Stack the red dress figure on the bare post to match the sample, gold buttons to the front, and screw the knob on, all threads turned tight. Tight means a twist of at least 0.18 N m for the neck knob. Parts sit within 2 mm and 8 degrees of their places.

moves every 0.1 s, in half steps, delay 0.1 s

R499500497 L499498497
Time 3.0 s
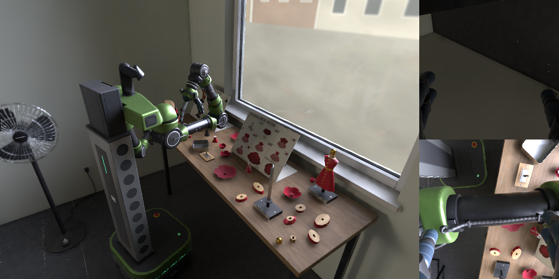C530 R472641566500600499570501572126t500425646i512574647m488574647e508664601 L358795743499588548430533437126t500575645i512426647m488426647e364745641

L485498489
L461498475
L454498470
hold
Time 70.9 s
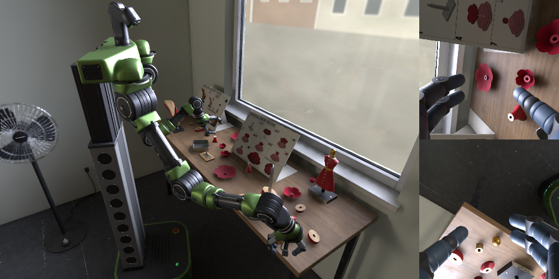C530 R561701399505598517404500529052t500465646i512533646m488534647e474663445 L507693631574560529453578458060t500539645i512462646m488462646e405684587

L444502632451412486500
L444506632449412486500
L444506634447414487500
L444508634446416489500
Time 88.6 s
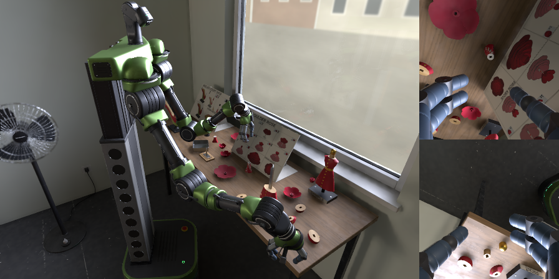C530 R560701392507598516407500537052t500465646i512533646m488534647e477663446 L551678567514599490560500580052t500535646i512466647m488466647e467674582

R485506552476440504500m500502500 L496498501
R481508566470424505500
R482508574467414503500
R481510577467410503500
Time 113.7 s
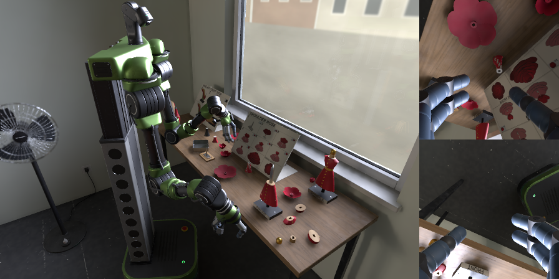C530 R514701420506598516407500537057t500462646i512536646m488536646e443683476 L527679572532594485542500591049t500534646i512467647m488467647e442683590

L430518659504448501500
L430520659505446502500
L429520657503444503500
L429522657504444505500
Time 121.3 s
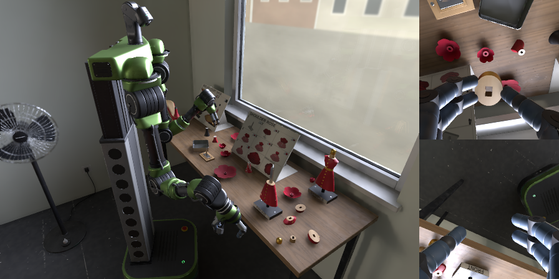C530 R514701420506599516407500537057t500462646i512536646m488536646e443683476 L507682628530595513482492598027t500523645i512478646m488479647e426684596

L563468362503552497500
L563468362503550497500
L563468362503550497500
L562468361502548499500
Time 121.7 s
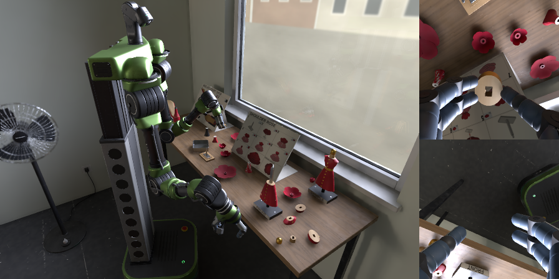C530 R514701420506599516407500537057t500462646i512536646m488536646e443683476 L517677605534594507511489599027t500523645i512478646m488479647e433684595

L562470361503546501500
L562470361501542504500
L564470360501540504500
L564470360502538506500
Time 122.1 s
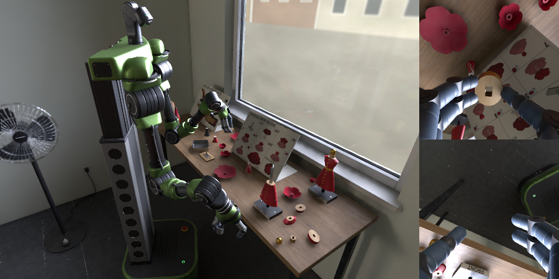C530 R514701420506599516407500537057t500462646i512536646m488536646e443683476 L528672581534594500537486592027t500523645i512478646m488479647e445682589

L562470361503538508500
L562470359502536510500
L562470361502534512500
L562472361501530515500
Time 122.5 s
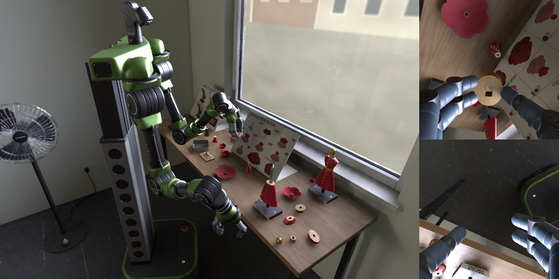C530 R514701420506598516407500537057t500462646i512536646m488536646e443683476 L538667557529596495556487581027t500523645i512478646m488479647e459677577

L560474361502528516500
L560474359502528516500
L560476359502526516500
L560478361500526517500
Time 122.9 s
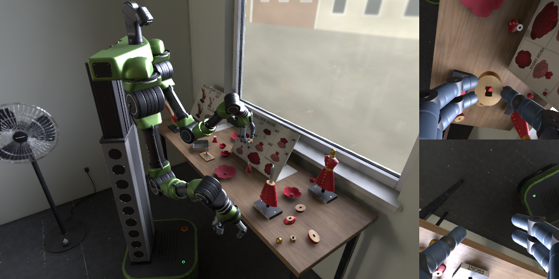C530 R514701420506598516407500537057t500462646i512536646m488536646e443683476 L548663533519598494571491570027t500523645i512478646m488479647e472666563

L560482366499524515500
L558486371498522513500
L553490377498520511500
L550494384497518510500
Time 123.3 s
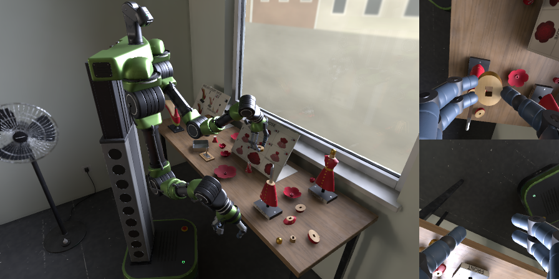C530 R514701420506598516407500537057t500462646i512536646m488536646e442683476 L558660509508599493580498559027t500523645i512478646m488479647e483651550

L545498395496516508500
L538502412495512504500
L529502432494508502500
L517502460
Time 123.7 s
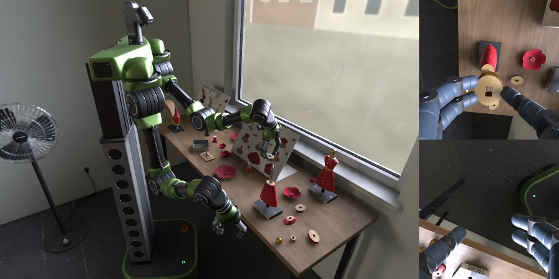C530 R514701420506598516407500537057t500462646i512536646m488536646e442683476 L565660490501600492586503551027t500523645i512478646m488479647e489634540

L507500483496502499500
hold
hold
hold
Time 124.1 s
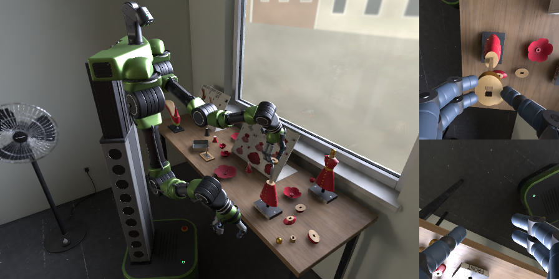C530 R514701420506598516407500537057t500462646i512536646m488536646e442683476 L567660484501600490587504549027t500523645i512478646m488479647e491629538

L499506503499502498500
L499514503
L497524503502502499500
L497528503
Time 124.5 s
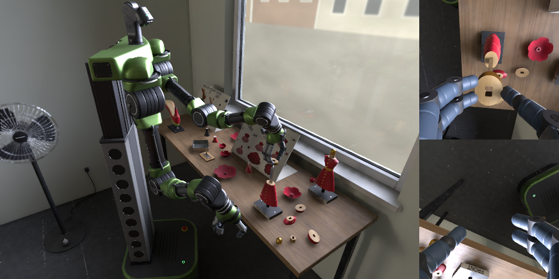C530 R514701420506598516407500537057t500462646i512536646m488536646e442683476 L567661484501599490587504549027t500523645i512478646m488479647e490630538

L496534501
L498542501
L497564503
L497588503
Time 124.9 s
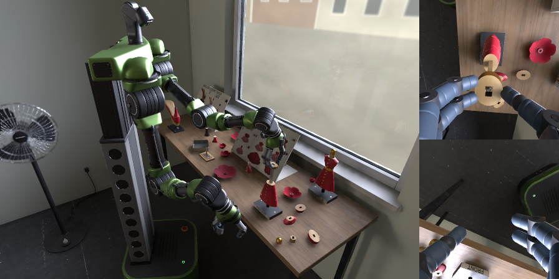C530 R514701420506598516407500537057t500462646i512536646m488536646e442683476 L567667484501600491587504548027t500523645i512478646m488479647e490632539

L497606503
L499606503
L497580503
L497546503
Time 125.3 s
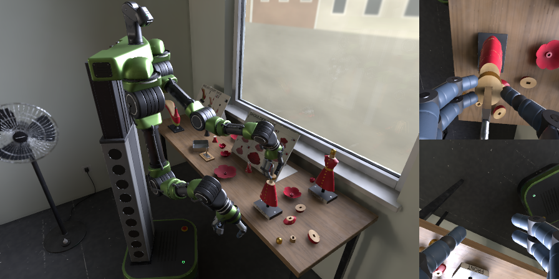C530 R514701420506598516407500537057t500462646i512536646m488536646e442683476 L567684484501600491587504548027t500523645i512478647m488479647e488635540

hold
hold
hold
Lt500490497i500509497m500509497
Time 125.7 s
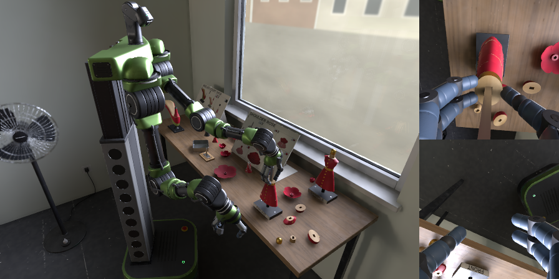C530 R514701420506598516407500537057t500462646i512536646m488536646e442683476 L567689485501600491587504548027t500523645i512478646m488479647e488636540

Lt500497499i500503499m500503499
Lt500501500i500499500m500499500
Lt500502500i500498500m500498500
Lt500503500i500497500m500497500
Li500497500
Lt500502500m500498500
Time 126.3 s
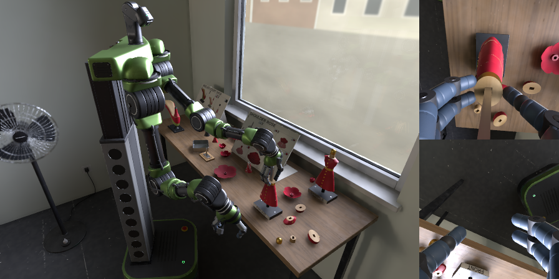C530 R514701420506598516407500537057t500462646i512536646m488536646e442683476 L567690485501600491587504548033t500526645i512475647m488476647e488636540

Lt500501500m500497500
L496494506t500504500i500496500m500495500
L487480522t500506500i500495500m500494500
L472462546
L455438576i500497500
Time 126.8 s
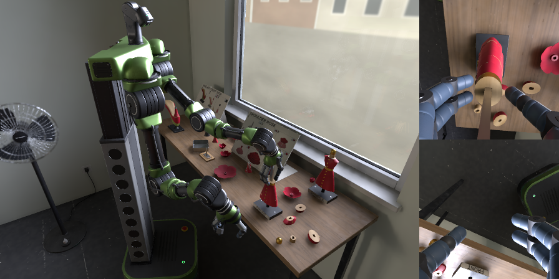C530 R514701420506598516407500537057t500462646i512536646m488536646e442683476 L567689485501600491587504548041t500530645i512471647m488472647e487638541

L442424598t500503501i500496500m500496500
L441436608t500504501i500495500m500495500
L444462610t500504500
L448492615
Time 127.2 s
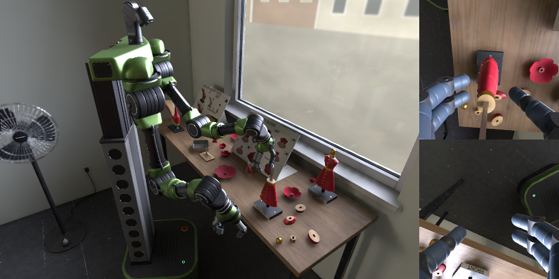C530 R514701420506598516407500537057t500462646i512536646m488536646e442683476 L560678500502599490587503548050t500534646i512467647m488467647e481652550

L448510621499502503500
L450522626
L449528631498502501500
L451532630497502499500
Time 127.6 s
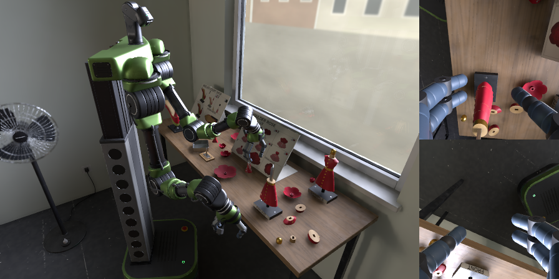C530 R514701420506598516407500537057t500462646i512536646m488536646e442683476 L552678519501599489588504548055t500537645i512465647m488465647e474664562

L451536630497502499500
L451538628497502499500
L453538628497502497500
L453540628
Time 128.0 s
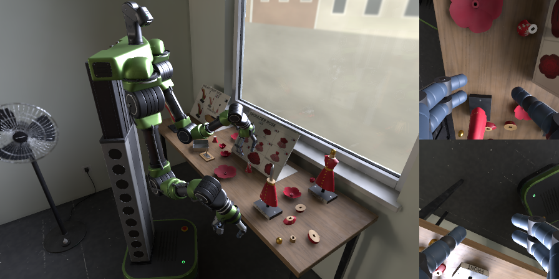C530 R514701420506598516407500537057t500462646i512536646m488536646e442683476 L544684541502599487588504547055t500537645i512465647m488465647e464675576

L453540628499500496500
L450542626499500496500
L452542626499500496500
L452542626498500494500
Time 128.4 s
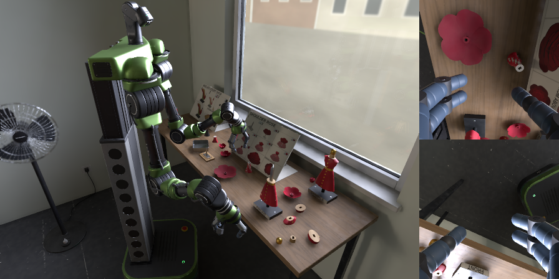C530 R514701420506598516407500537057t500462646i512536646m488536646e443683476 L537691563504599486589503546055t500537645i512465647m488465647e450681588

L453540623
L456536609501498496500
L464528589501498496500
L477518555
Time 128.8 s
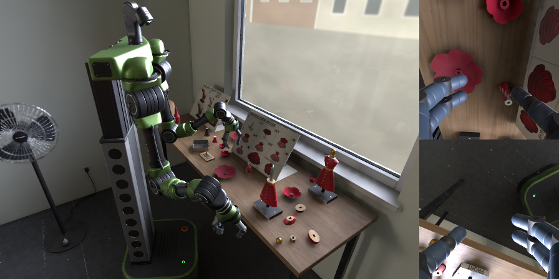C530 R514701420506598516407500537057t500462646i512536646m488536646e443683476 L530698584507599484589501546055t500537645i512465647m488465647e435684595

L489508527
hold
hold
hold
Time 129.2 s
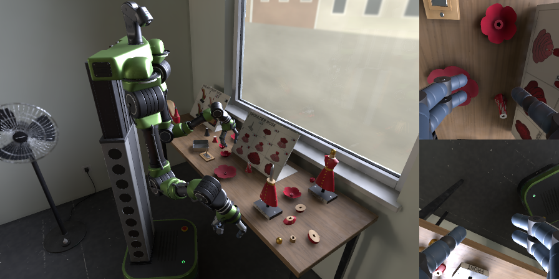C530 R514701420506598516407500537057t500462646i512536646m488536646e443683476 L527701591508598484588500547055t500537645i512465647m488465647e430684596

R498494501 L498496501
R498484501e500486500 L498486501e502486499
R498470501e500472500 L498470501e502472499
R498454501e500456500 L498454501e502456499
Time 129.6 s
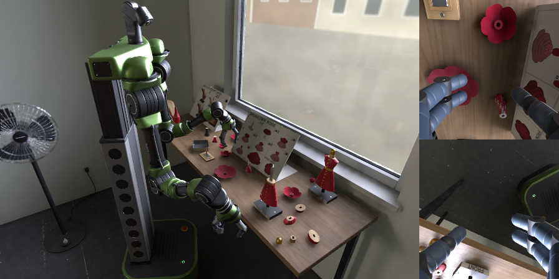C530 R514700420506598516407500537057t500462646i512536646m488536646e443683476 L527699591508598485588500547055t500537645i512465647m488465647e430684596

R498440501e501450497 L498440501e504450501
R498434501e503446497 L498434501e506446500
R498438501e501446497 L498438501e504446501
R499444503e500446500 L498444501e502446499
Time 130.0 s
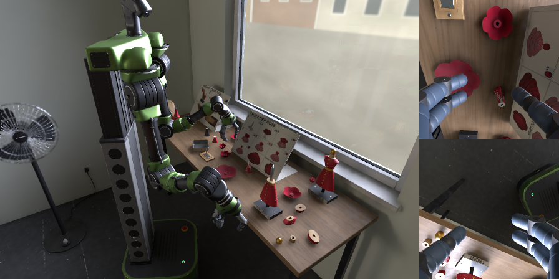C530 R514690420506598516407500537057t500462646i512536646m488536646e443675475 L527690591508598485588500547055t500537645i512465647m488465647e431676596

R499446503e500446500 L498448501e500446500
R497444503e500446500 L496446501e500446500
R496444501e500446500 L496446501e500446500
R496444501e500446500 L496446501e500446500
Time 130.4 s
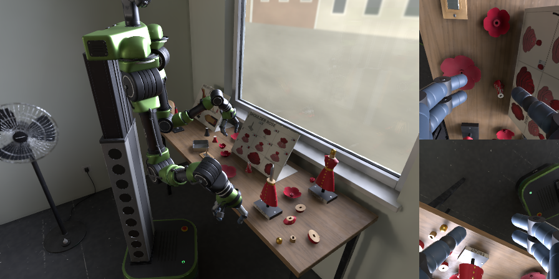C530 R514681420506598516407500537057t500462646i512536646m488536646e443666475 L527680591508599485588500547055t500537645i512465647m488465647e431667596

R498446501e500446500 L499446503e502446499
R498446501e500446500 L499446503e502446499
R498450501e499446503 L499450503e500446500
R498458501e495448504 L498460501e494448500
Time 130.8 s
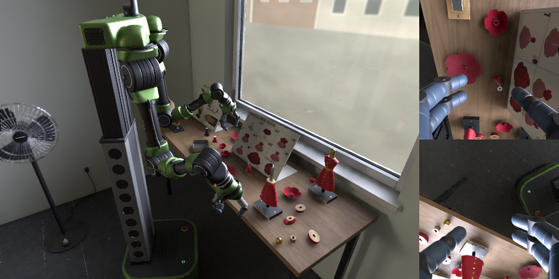C530 R514672420506598516407500537057t500462646i512536646m488536646e443656475 L527671591508598485588500547055t500537645i512465647m488465647e431657596

R498474501e495464504 L498474501e496464499
hold
hold
hold
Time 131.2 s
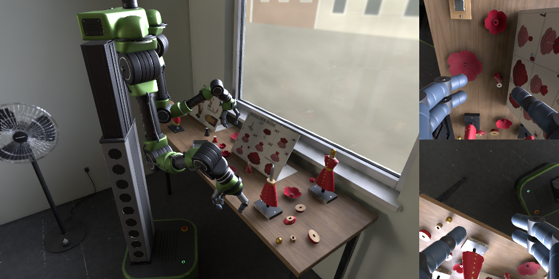C530 R514668420506598516407500537057t500462646i512536646m488536646e443650476 L527667591508599485588500547055t500537645i512465647m488465647e430650596

hold
B501496502
B503489505
B505481509
B507475512
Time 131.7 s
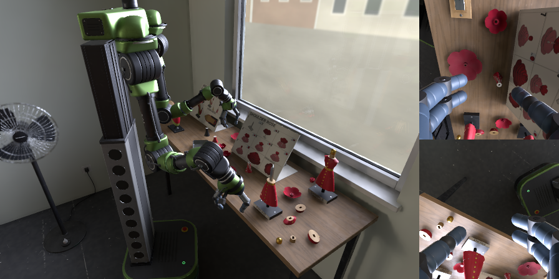C530 R516667419506599516407500536057t500462646i512536646m488536646e444650474 L528667590508598484588500548055t500537645i512465647m488465647e430651594

B509468515
B511462518
B512456521
B513452523
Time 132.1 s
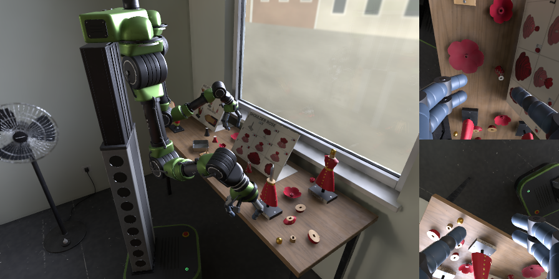C530 R527667410505599516405500532057t500462646i512536646m488536646e451650463 L530667581509598485586500552055t500537645i512465647m488465647e433651582

B515447525
B517443527
B518440529
B518437530
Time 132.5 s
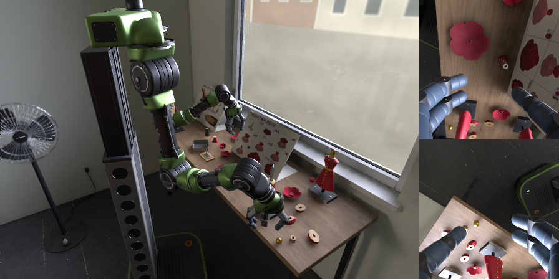C530 R544667397504599517403500525057t500462646i512536646m488536646e464650444 L535667567510598486581500558055t500537645i512465647m488465647e437651562

B519435531
B519434532
B519434532
B519434532
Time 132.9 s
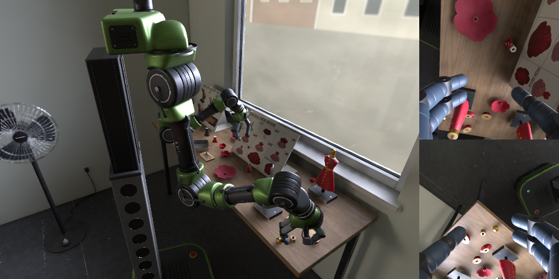C530 R567668382502598517401500516057t500462646i512536646m488536646e483650423 L542667551511598487576500566055t500537645i512465647m488465647e445651538

B519435531
B518437530
B518440529
B517443527
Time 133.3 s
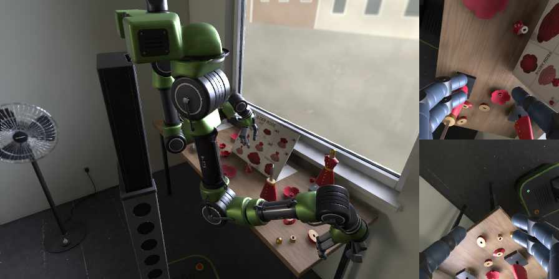C530 R591668370501598517400500506057t500462646i512536646m488536646e503650403 L550667536512599488569500572055t500537645i512465647m488465647e455651514

B515447525
B513451523
B512456521
B511462518
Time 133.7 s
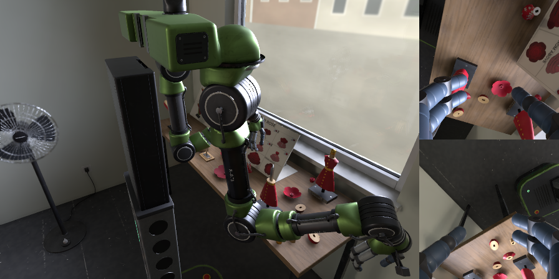C530 R611668362499598517400500499057t500462646i512536646m488536646e521650388 L558667525513599489564500577055t500537645i512465647m488465647e465651495

B509468515
B507475512
B505482509
B503489506
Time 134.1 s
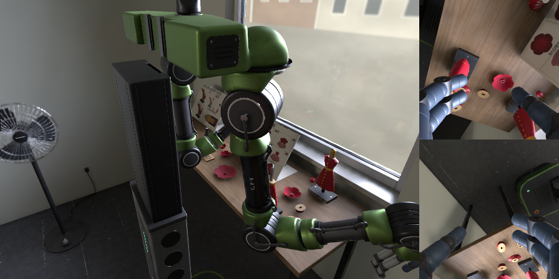C530 R622668358499598517400500495057t500462646i512536646m488536646e533650380 L563667519514599490561500580055t500537645i512465647m488465647e471651483

B501495503
hold
hold
hold
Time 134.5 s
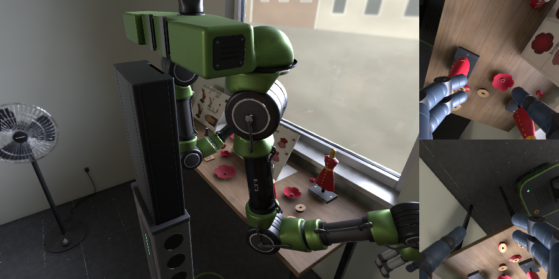C530 R624667358499598517400500494057t500462646i512536646m488536646e535650378 L563667518514598490560500580055t500537645i512465647m488465647e473651481

hold
hold
R496506516496482498500
R493510535490460495500
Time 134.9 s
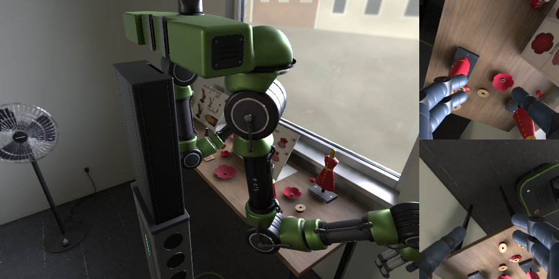C530 R624668358499599517400500494057t500462646i512536646m488536646e536650378 L563667518514599490560500580055t500537645i512465647m488465647e473651481

R488518559485436493500
R487524575479420492500
R484530585477412490500
R486532589479408490500
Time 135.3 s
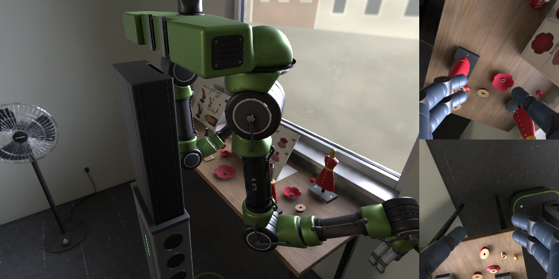C530 R623671368498600507409501458057t500462646i512536646m488536646e533650380 L563667518514598490560500580055t500537645i512465647m488465647e473651481

R484532589481406488500
R484532589481406488500
R484532589481406486500
R483532591481406486500
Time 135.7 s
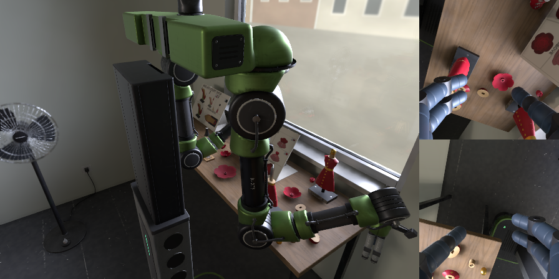C530 R621677383504600494445497417057t500462646i512536646m488536646e529650382 L563667518514599490560500580055t500537645i512465647m488465647e473651481

R484530589481406486500
R484532589481406486500
R482532589481406486500
R482534587483404486500
